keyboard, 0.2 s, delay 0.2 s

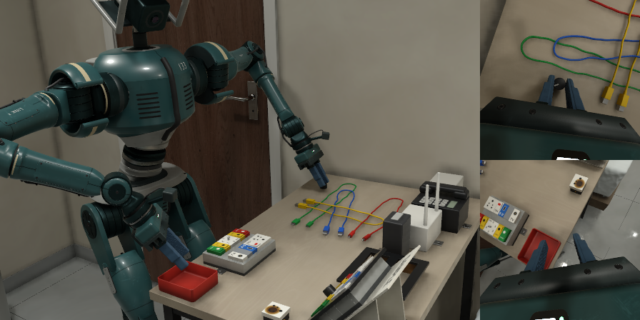R -159 565 1048, 57 82 5, 7 1 -100, 50. L 240 656 1687, 44 86 -24, -50 1 -87, 22. Base. Camera 691, -2 32 95, 100 6 0

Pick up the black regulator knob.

L> a7 r14 s21 e5 x22
